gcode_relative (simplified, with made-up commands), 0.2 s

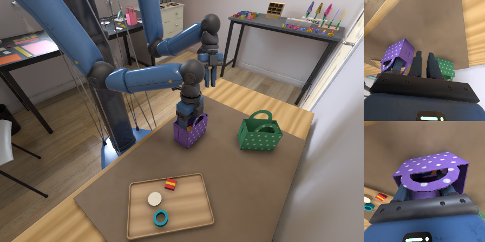R 500 -6 82, 0 0 -100, 2 100 0, 57. L 460 186 160, 31 -27 -91, 65 76 0, 16. Base. Camera 768 -385 552, -45 56 -69, 77 64 2

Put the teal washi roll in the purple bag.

T1 G91 G1 X0.4 Y0.0 Z8.6 A0.0 B-1.2 C0.0 S64.1
